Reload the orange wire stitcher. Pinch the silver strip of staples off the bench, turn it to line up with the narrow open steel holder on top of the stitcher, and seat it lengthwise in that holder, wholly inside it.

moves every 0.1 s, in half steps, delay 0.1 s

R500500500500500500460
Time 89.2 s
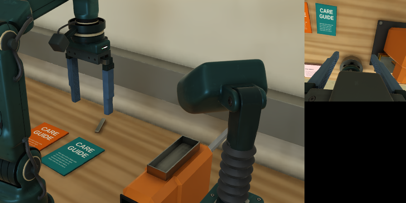C527 R471593430500600500582500443080

R500506515500498500460
R499518540501494502470
R497534573502488501500
R495546601505484503500
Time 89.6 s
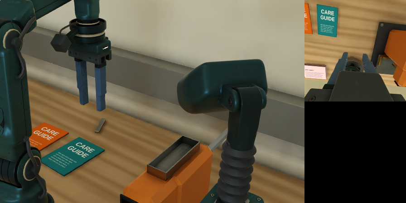C527 R471596435499600500584501445035

R492556621506480500500
R490562629508480500500
R491566631510480499500
R488568630512480497500
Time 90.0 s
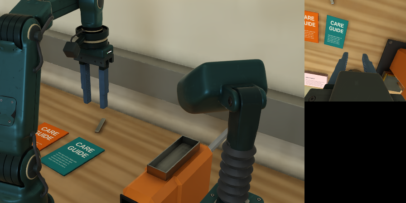C527 R470604453499600503589502454035

R488570630513480496500
R486570628515480494500
R486574628515480494500
R485576627517480493500
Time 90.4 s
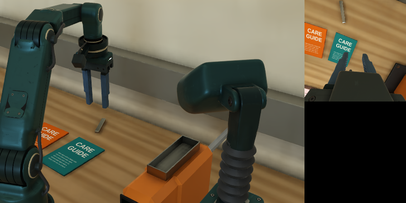C527 R467616475500600509593503464035

R487580624519480493500
R485582620521480492500
R486582608521480492500
R490576592517484493500
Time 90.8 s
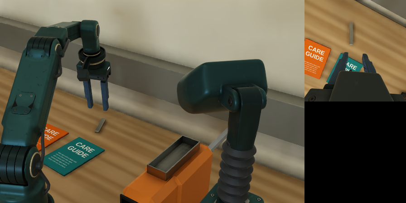C527 R465630495503598519597502476035

R492564569513486494500
R495550549511490495500
R498534530
hold
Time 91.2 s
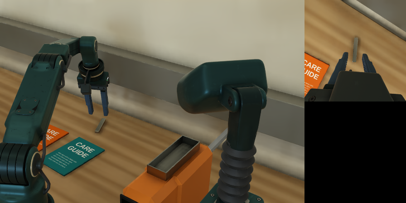C527 R463641506504596526599500483035

R500506506
hold
R501500502
hold
hold
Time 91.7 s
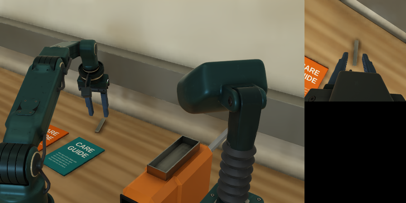C527 R463642508505596527599500484035

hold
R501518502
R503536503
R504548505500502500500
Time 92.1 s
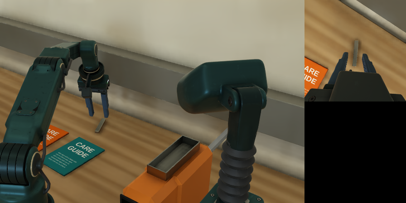C527 R463645508505596527599500484035

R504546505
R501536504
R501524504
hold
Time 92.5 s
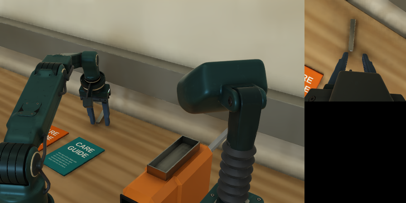C527 R464651509505596527599500483035

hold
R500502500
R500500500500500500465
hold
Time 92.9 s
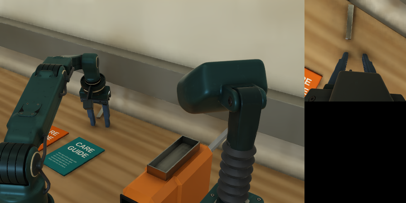C527 R464652509505596527599500483035

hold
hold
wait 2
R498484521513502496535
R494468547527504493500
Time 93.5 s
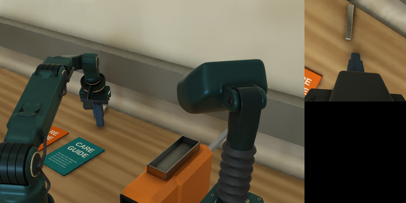C527 R464652509505596527599500483000

R493458572539506491500
R492458585545506490500
R491464581543504492500
R491470567538502494500
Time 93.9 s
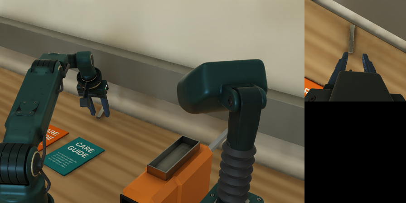C527 R463646519510589544598499480035

R495480543524500497500
hold
R498496507504500501500
hold
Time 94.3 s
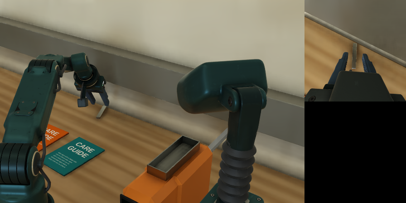C527 R462642528513580558598500479035

R500500500
hold
R501510502
R502526506
R503540510500498500500
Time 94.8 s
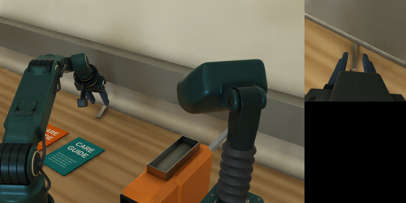C527 R462642528513580559598500479035

R503546512
R503540510498498501500
R500528506
R501516504
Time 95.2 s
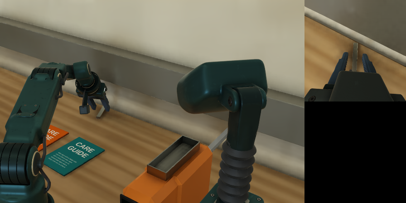C527 R462649530512580559598500480035

R501508502
hold
hold
hold
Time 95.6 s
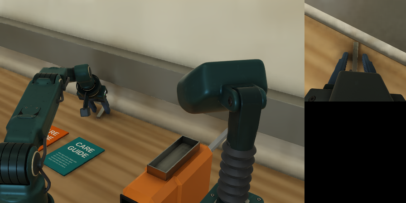C527 R462651530512580558598500480035

R500500500500500500465
hold
hold
hold
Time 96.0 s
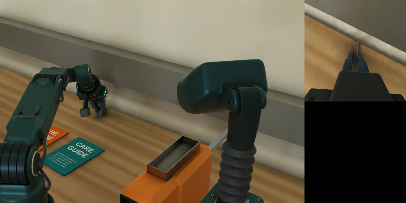C527 R462651530512580558598500480012

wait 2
R508484485496500501500
R516468469490502503500
R532444443485504504500
R543428422481506505500
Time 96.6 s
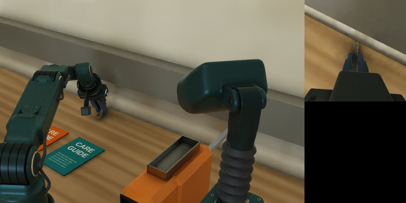C527 R463649528511581557598500480012

R551418405479506506500
R554416394479508506500
R556418387481508505500
R557420385483508505500
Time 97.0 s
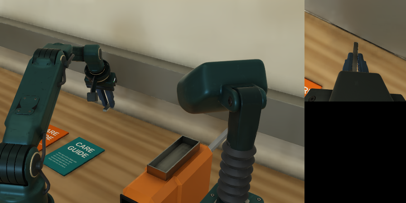C527 R471636514510588547597501476012

R559422382487506504500
R558424378488506503500
R557426376490506503500
R555430375490508503500
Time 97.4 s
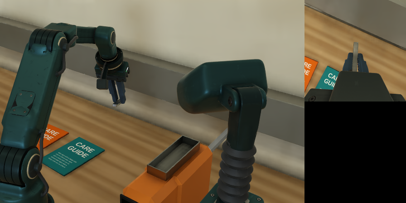C527 R481623494510591540596502472012

R552432374492508502500
R552434372494508500500
R551434370495510497500
R551436370497510497500
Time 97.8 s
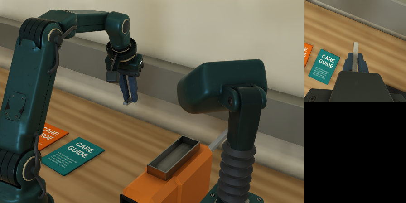C527 R490611473510593536595502468012

R549440368498512494500
R548442366498512492500
R546444365499514490500
R545448363499514488500
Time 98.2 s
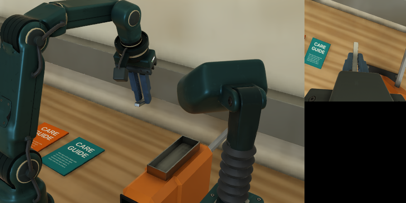C527 R499600451515592535593499462012

R544452359498516484500
R542458358495518483500
R543470355493520483500
R541482356494520485500
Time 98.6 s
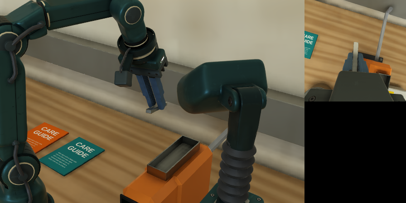C527 R506592428525591533589492454012

R537498370493520489500
R531508388492516492500
R524516414493512496500
R518516439495508497500
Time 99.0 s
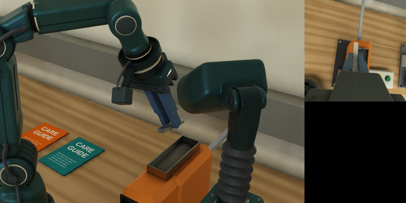C527 R512590406535590527582485445011

R511512464496506499500
hold
hold
hold
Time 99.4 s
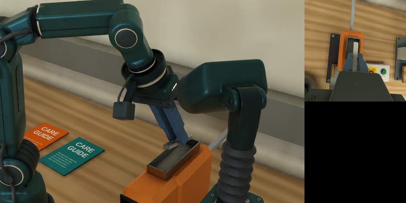C527 R515592398537590524580482443011

hold
R500506500
R498512499500498500500
R498516499
R498518499
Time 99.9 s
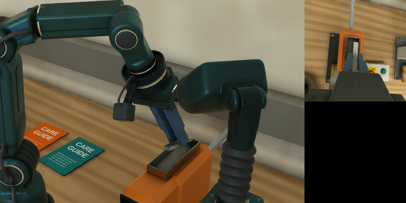C527 R515593398537590523580482443011

R498518501
R497518503
R495514505502500501500
R493510506504500505500
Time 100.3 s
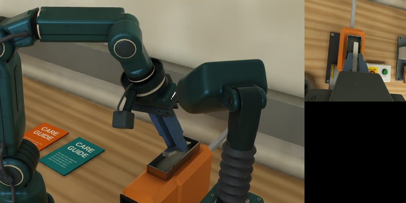C527 R514597398537590524580482443011

R495506504507500509500
R497506503507500511500
R498508501510500514500
R498510501510500514500
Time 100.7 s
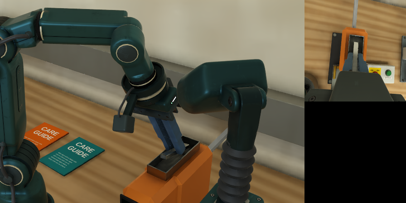C527 R513598398533591526581487443011

R499514498511500516500
R499514498510498514500
R499518498507498511500
R499520498
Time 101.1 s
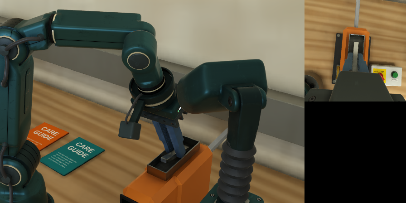C527 R514600398525591533582498443012

R500518500
hold
hold
hold
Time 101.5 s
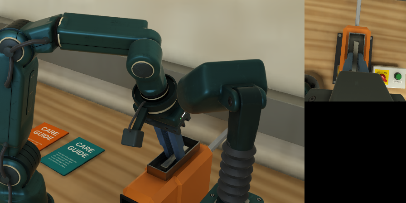C527 R514601398524591534582500443011

R500500500500500500500
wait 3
R500500500500500500510
R500500500500500500503
R500498500
R500492500
R500486500499500502500
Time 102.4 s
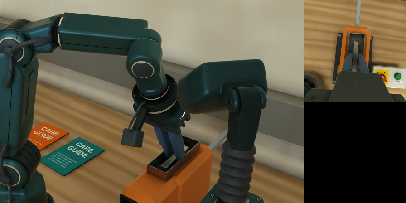C527 R514601398524591534582500443013

R500480500
R500474500
R500468500
R500466500
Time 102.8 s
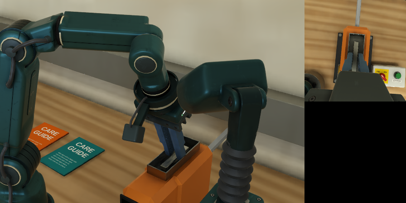C527 R514599398523592533582500443013

R498460501
R491458498
R479458500
R466458499500500500533
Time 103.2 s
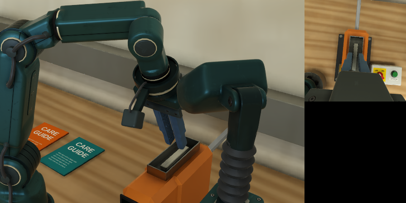C527 R513593398523591533582500443014

R452460499
R441464498
R435470497
R443478497498500501500
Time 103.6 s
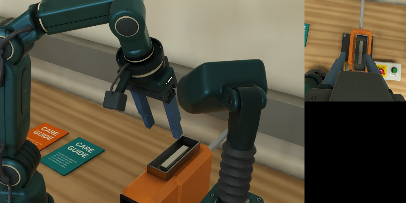C527 R505586397524591533582500443047

R462488498
hold
R494500500501500502500
hold
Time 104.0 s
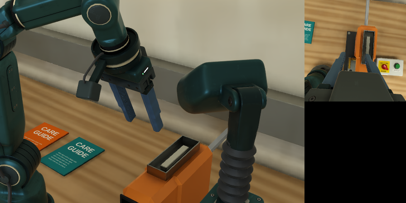C527 R499583397524592532582499442047

hold
hold
hold
hold
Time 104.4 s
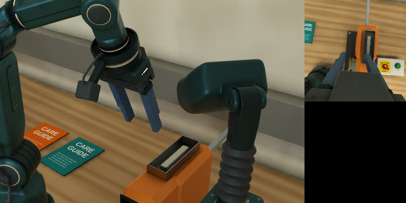C527 R499583397523592533582500442047

hold
hold
hold
hold
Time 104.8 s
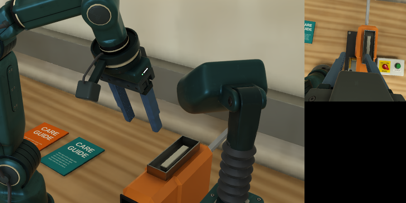C527 R499583397523592533582500442047

hold
hold
hold
hold
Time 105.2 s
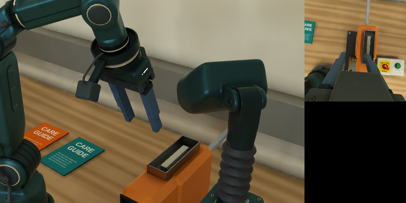C527 R499583397523592533582500442047

done
